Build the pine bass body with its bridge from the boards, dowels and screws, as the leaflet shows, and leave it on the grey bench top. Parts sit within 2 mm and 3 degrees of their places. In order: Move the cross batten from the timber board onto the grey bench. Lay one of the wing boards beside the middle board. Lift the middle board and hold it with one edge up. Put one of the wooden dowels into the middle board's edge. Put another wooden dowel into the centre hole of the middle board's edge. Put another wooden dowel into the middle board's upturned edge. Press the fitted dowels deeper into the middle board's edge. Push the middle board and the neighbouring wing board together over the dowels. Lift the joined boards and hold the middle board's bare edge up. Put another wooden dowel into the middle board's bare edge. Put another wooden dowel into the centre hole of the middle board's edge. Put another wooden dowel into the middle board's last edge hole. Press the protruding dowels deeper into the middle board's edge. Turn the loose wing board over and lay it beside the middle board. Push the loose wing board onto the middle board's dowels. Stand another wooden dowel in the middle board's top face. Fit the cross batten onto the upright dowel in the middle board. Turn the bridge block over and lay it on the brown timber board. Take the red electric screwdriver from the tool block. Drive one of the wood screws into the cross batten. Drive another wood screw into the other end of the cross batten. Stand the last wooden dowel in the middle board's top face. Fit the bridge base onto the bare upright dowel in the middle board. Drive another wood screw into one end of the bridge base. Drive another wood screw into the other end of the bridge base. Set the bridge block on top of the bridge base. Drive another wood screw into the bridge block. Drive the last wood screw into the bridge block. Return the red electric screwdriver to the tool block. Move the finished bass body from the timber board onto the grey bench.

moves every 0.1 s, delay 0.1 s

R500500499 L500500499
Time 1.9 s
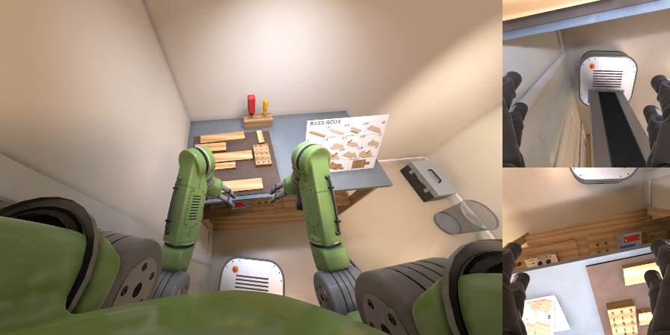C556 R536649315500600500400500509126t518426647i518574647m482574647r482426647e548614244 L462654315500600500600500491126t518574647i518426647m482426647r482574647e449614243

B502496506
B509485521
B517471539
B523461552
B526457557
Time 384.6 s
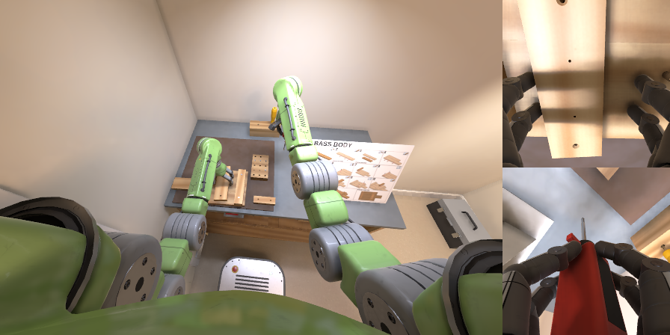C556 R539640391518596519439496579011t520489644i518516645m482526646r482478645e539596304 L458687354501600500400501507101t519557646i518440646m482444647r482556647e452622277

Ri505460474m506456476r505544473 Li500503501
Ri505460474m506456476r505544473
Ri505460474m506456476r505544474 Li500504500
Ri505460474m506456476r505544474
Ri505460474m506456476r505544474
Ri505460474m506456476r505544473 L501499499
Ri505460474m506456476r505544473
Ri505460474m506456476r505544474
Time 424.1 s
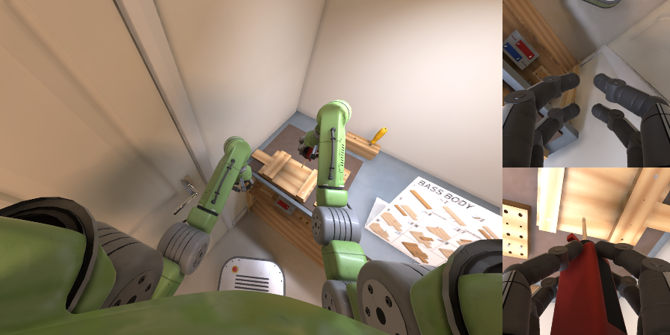C556 R560641364504597524407495536010t520490643i518516645m482525646r482479645e552611278 L487668337501600500402501479013t518515647i518485647m482486647r482514647e457612266

hold
hold
R499499498501500500500
B503497500
B513490501
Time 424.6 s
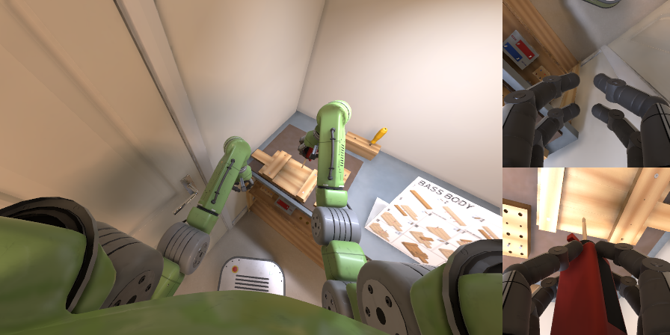C556 R560641364505597524407495536010t520490643i518516645m482525646r482479645e552611278 L487668337501600500402501479013t518515647i518485647m482486647r482514647e457612266

R501498500 B523483501
Ri500459474 B526481501
B520485501
L502501501 B509493501
hold
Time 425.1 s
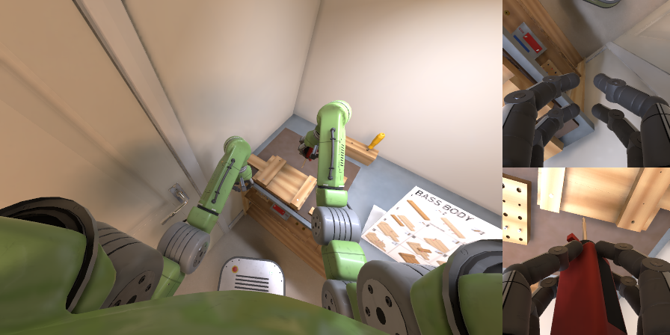C557 R560642364504597524407495536010t520490643i518516645m482525646r482479645e549611275 L486668336500600499402500479013t518515647i518485647m482486647r482514647e455612263

hold
hold
hold
hold
hold
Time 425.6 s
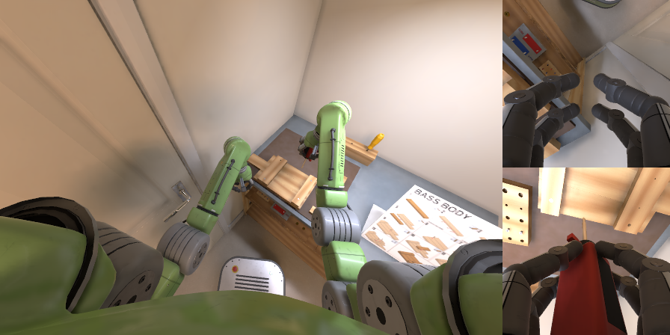C556 R561640365505597525407496536010t520490643i518516645m482525646r482479645e553611280 L488667338501600500402501479013t518515647i518485647m482486647r482514647e459613268

hold
hold
hold
R509497494 L497498496
R523501496
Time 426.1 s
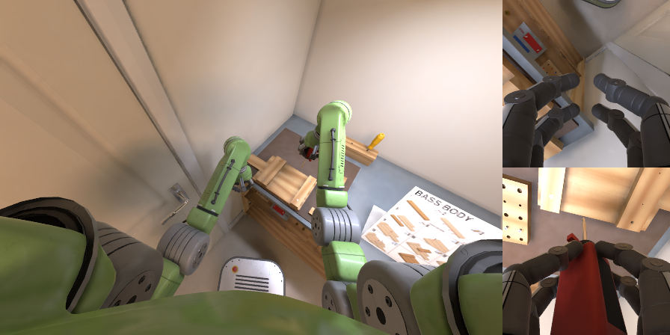C556 R561641364505597525407495536010t520490643i518516645m482525646r482479645e552611278 L487668337501600500402501479013t518515647i518485647m482486647r482514647e457612266

R538504497
R548505496500500499500
R552505495
R550504494
R543506493
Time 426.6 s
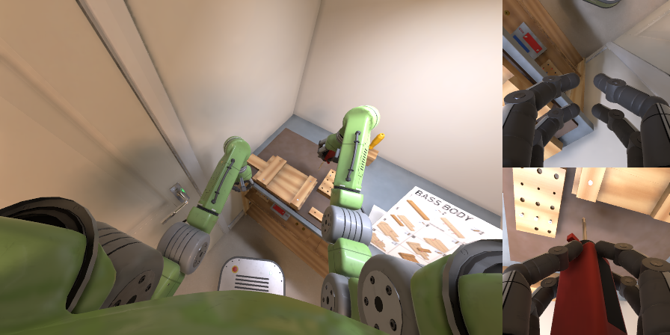C556 R583644362505597524407496536010t520490643i518516645m482525646r482479645e559612278 L486668337501600500402501479013t518515647i518485647m482486647r482514647e457612266

R536508493501501498500
R526510495
R517510497500500499500
R508506498
hold
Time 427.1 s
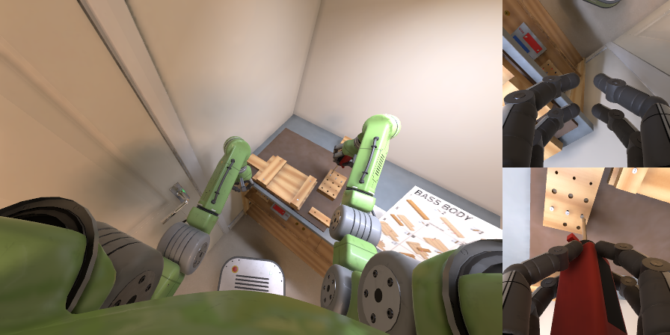C556 R599649361506597524407496537010t520490643i518516645m482525646r482479645e566614279 L487668337501600500402501479013t518515647i518485647m482486647r482514647e457612266

R499498499
Ri501459473m501456477r501543475
hold
hold
R498498499
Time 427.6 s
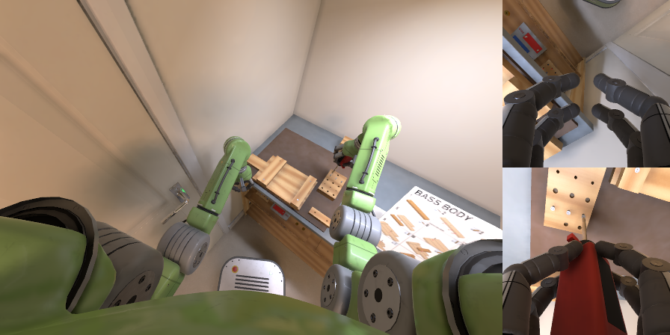C556 R600649361506597525407497537010t520490643i518516645m482525646r482479645e566614279 L487668337501600500402501479013t518515647i518485647m482486647r482514647e457612266

R498497499
hold
hold
hold
R500501500
R501504502
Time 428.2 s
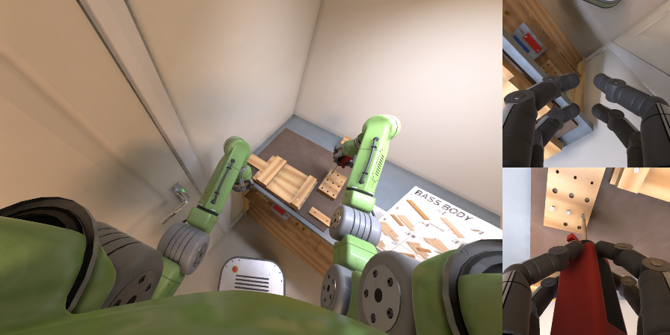C556 R599649361506597525407497537010t520490643i518516645m482525646r482479645e566614279 L487668337501600500402501479013t518515647i518485647m482486647r482514647e457612266

R501505501
R500503500
R499502499
R498502498
R498503498
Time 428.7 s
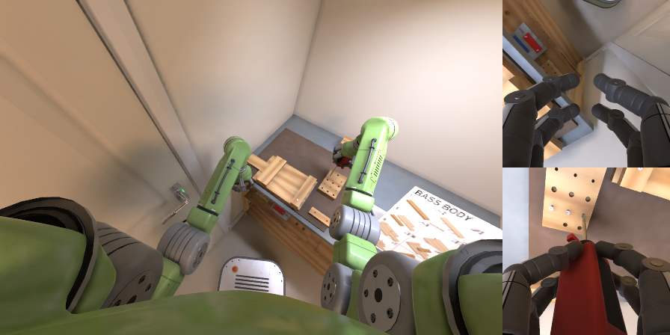C556 R600652362506597524407497537010t520490643i518516645m482525646r482479645e566615279 L487668337501600500402501479013t518515647i518485647m482486647r482514647e457612266

R499503499
R499504499i501459473m501456477r501543475
R499505499i501459473m501456477r501543475
R499505498i501459473m501456477r501543475
R499504498i501459473m501456477r501543475
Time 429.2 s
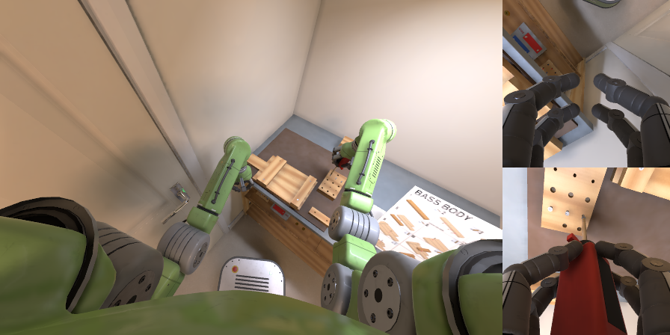C556 R600654362507597525407497537010t520490643i518516645m482525646r482479645e566616279 L487668337501600500402501479013t518515647i518485647m482486647r482514647e457612266

R500501498i501459473m501456477r501543475
R500496499i501459473m501456477r501543475
R500489499i501459473m501456477r501543475
R499480499i501459473m501456477r501543475
R499472498i501459473m501456477r501543475
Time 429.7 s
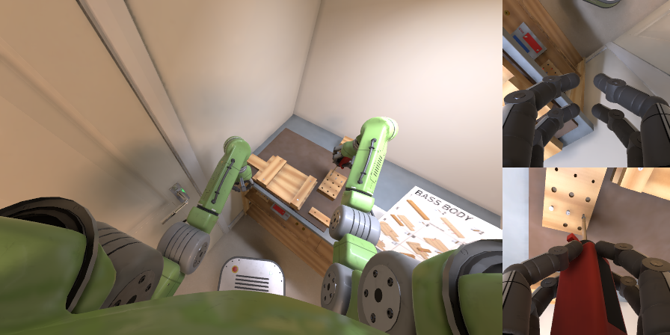C556 R600651362506597524407497537010t520490643i518516645m482525646r482479645e566615279 L487668337501600500402501479013t518515647i518485647m482486647r482514647e457612266

R496471499i501459473m501456477r501543475
R487478503i501459473m501456477r501543475
R476487508i501459473m501456477r501543475
R463491513i501459473m501456477r501543475
R453493516i501459473m501456477r501543475
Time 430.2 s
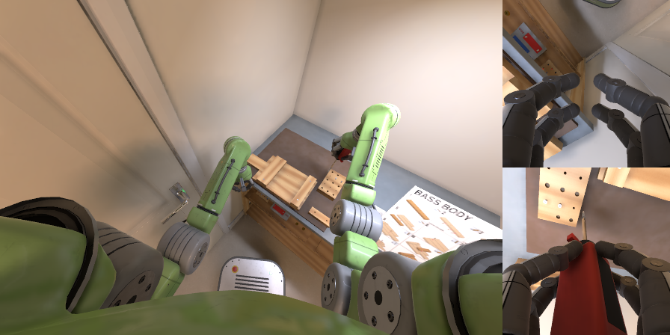C556 R593641364506597525407497537010t520490643i518516645m482525646r482479645e565610281 L487668337501600500402501479013t518515647i518485647m482486647r482514647e457612266

R448495517i501459473m501456477r501543475
R448496517i501459473m501456477r501543475
R449497517i501459473m501456477r501543475
R449498517i501459473m502456477r501543475
R449499517i501459473m502456477r501543475
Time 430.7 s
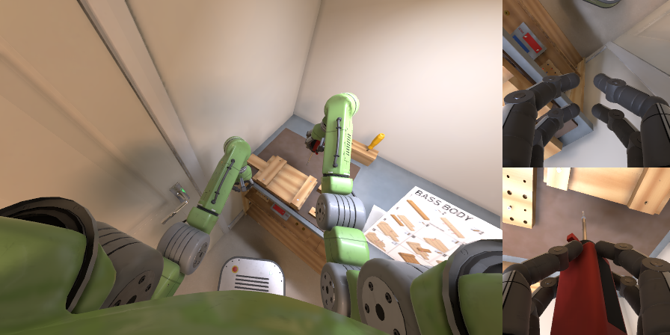C556 R566640374507597524407497537010t520490643i518516645m482525646r482479645e555607286 L487668337501600500402501479013t518515647i518485647m482486647r482514647e457612266

R450499517i501459473m502456477r501543475
R454502515i501459473m502456477r502543475
R461503513i501459473m502456477r502543475
R470504509i501459473m502456477r502543475
R478504506i502459473m502456477r502543475
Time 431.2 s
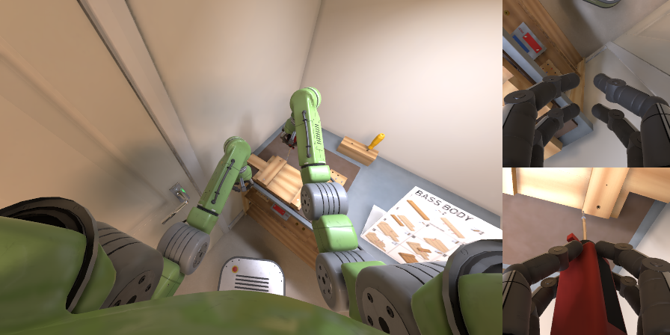C556 R543642382507597524407497537010t520490643i518516645m482525646r482479645e545604293 L487668337501600500402501479013t518515647i518485647m482486647r482514647e457612266

R489502502i502459473m502456477r502543475
R497499500i502459473m502456477r502543475
Ri502459473m502456477r502543475
Rt497523486i502459472m502456476r502543474
Ri502459472m502456476r502543474
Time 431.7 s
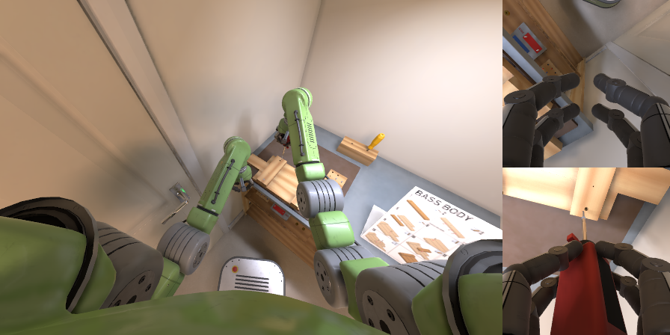C556 R538643384506597524407497537010t520490643i518516645m482525646r482479645e543603294 L487668337501600500402501479013t518515647i518485647m482486647r482514647e457612266

Ri502459473m502456477r502543475
Ri502459473m502456477r502543475
R501499498i502459473m502456477r502543475
Ri502459473m502456477r502543475
Ri502459473m502456477r502543475
Ri502459473m502456477r502543475
Ri502459473m502456477r502543475
R498499499i502459473m502456477r502543475
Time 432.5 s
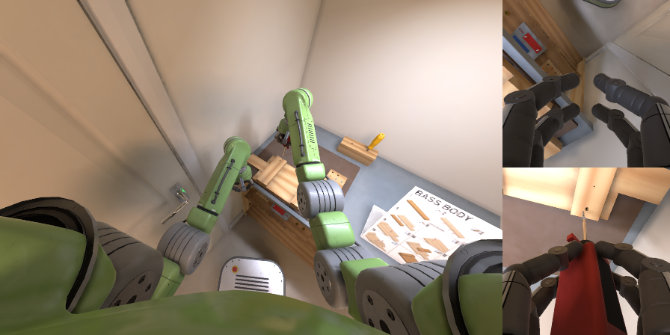C556 R539643384506597525407497537010t520489643i518516645m482525646r482479645e543604294 L487668337501600500402501479013t518515647i518485647m482486647r482514647e457612266

R495500500i502459473m502456477r502543475
R494501500i502459473m502456477r502543475
R496502499i502459473m502456477r502543475
R499503499i502459473m502456477r502543475
R500503498500500500500i502459473m502456477r502543475
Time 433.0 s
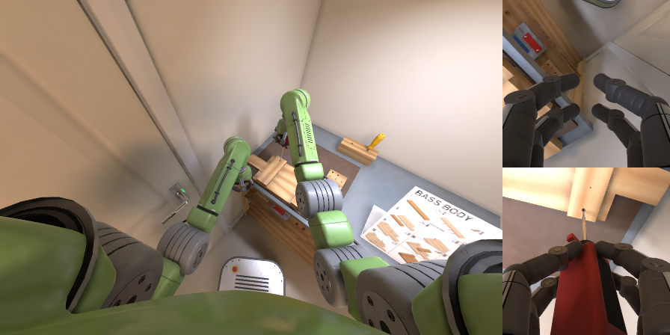C556 R537644384506597524407497537010t520489643i518516645m482525646r482479645e542604294 L487668337501600500402501479013t518515647i518485647m482486647r482514647e457612266

R500503498i502459473m502456477r502543475
R500504498i502459473m502456477r502543475
R500505499i502459473m502456477r502543475
R500506499i502459473m502456477r502543475
R500506498i502459472m502456476r502543474
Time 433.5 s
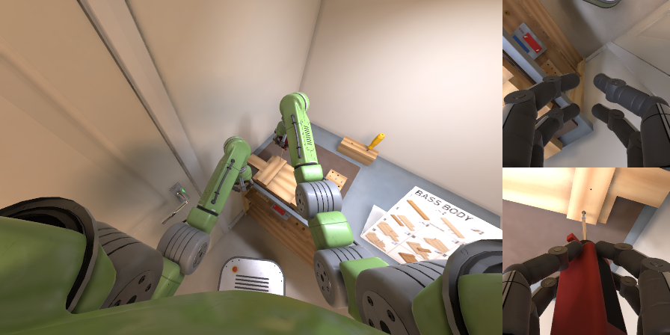C556 R537647384506597524407497537010t520489643i518516645m482525646r482479645e542605294 L487668337501600500402501479013t518515647i518485647m482486647r482514647e457612266

R500506498i502459472m502456476r502543474
R500506498500500500500i502459473m502456477r502543475
R500506497499500500500i502459473m502456477r502543475
R500507496i502459473m502456477r502543475
R500510495498500500500i502459473m502456477r502543475
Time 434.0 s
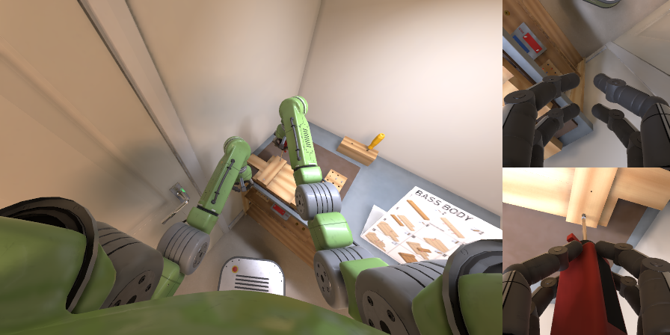C556 R537651384506597524407497537010t520489643i518516645m482525646r482479645e542606294 L487668337501600500402501479013t518515647i518485647m482486647r482514647e457612266

R501512495i502459473m502456477r502543475
R501515495497500500500i502459473m502456477r502543475
R501516496i502459473m502456477r502543475
Rt499524486i500460474
hold
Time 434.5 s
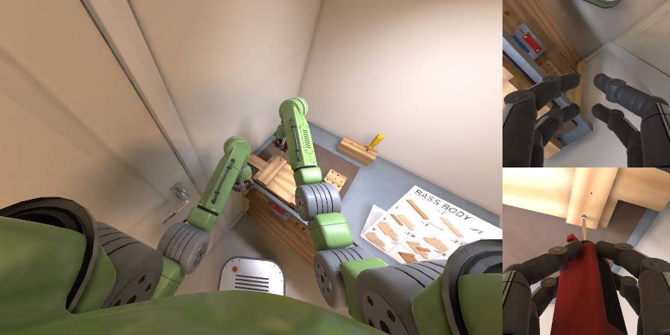C556 R537651385506597525407496537010t519489643i518516645m482526646r482479645e543607295 L487668338501600500402501479013t518515647i518485647m482486647r482514647e458613267

hold
R501515495
R501515494
R501516494495501500500
R501516494
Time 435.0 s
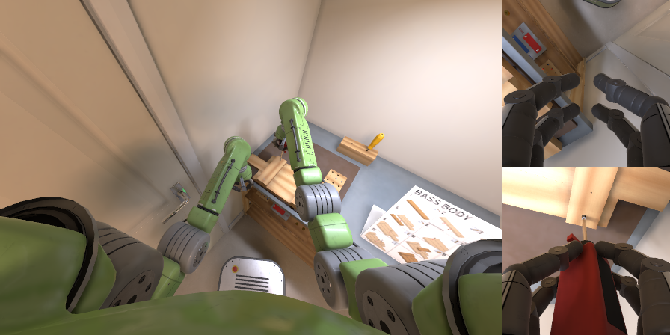C556 R537651385506597525407496536010t520490643i518516645m482526646r482479645e543607294 L487668338501600500402501479013t518515647i518485647m482486647r482514647e458613267

R501516494
R501517494
R501517494
R502517494495500500500
R502517494
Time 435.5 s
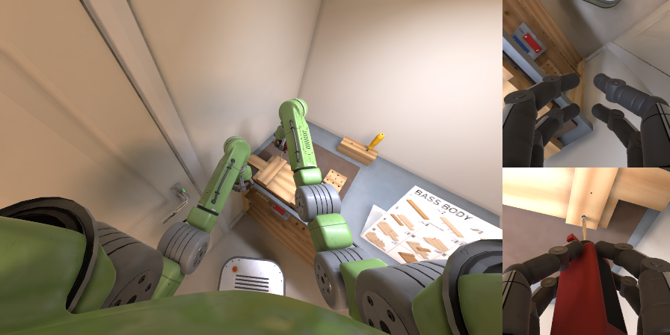C556 R537652385506597525407496537010t520490643i518516645m482526646r482479645e543608294 L487668338501600500402501479013t518515647i518485647m482486647r482514647e458613267

R501518494
hold
R501518494
hold
R502519494
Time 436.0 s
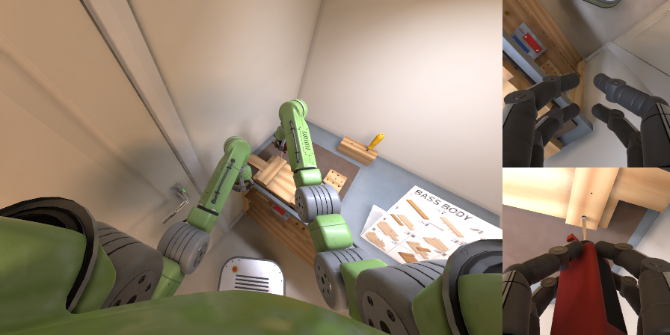C556 R537652385506596526407496536010t520490643i518516645m482526646r482479645e543608294 L487668338501600500402501479013t518515647i518485647m482486647r482514647e458613267

hold
hold
R501519495
hold
R501519494
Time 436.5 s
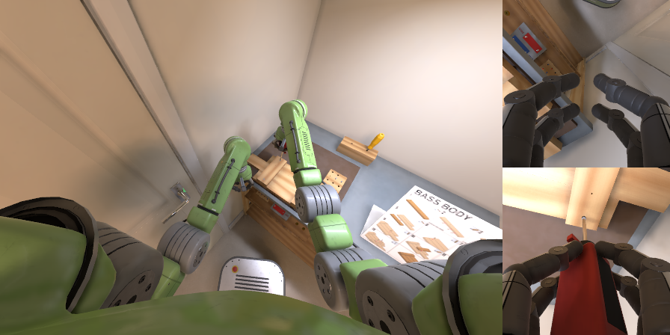C556 R537653385506596526407496536010t520490643i518516645m482526646r482479645e543608294 L487668338501600500402501479013t518515647i518485647m482486647r482514647e458613267

R502519494
R502519494
hold
hold
R501519494
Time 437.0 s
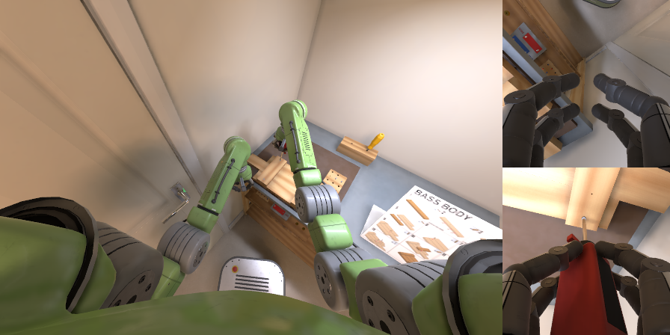C556 R537653385506597526407496536010t520490643i518516645m482526646r482479645e543608294 L487668338501600500402501479013t518515647i518485647m482486647r482514647e458613267

hold
hold
hold
R502518494
R502518494
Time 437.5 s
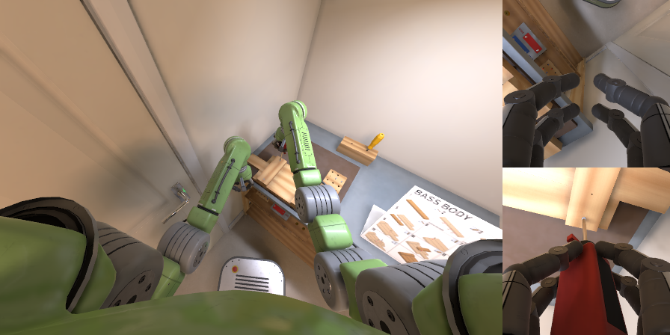C556 R537654385506597525407496536010t520490643i518516645m482526646r482479645e543608294 L487668338501600500402501479013t518515647i518485647m482486647r482514647e458613267

R502519494
L501500500
hold
hold
hold
